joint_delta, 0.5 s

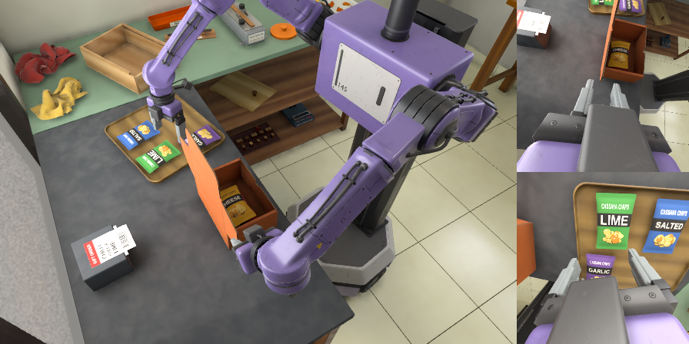R joints 136 9 -13 93 20 -46 -28, 538 -370 108, 7 3 -100, 32 -95 -1, 90. L joints 126 2 -2 65 72 -90 -92, 609 127 211, -8 -69 -72, -99 13 -1, 34. Torso joints 721. Base. Camera 821 450 934, -38 -49 -78, -79 61 0

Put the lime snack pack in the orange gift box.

R395501482360548460625500 L500500500500500499500500 B500500500
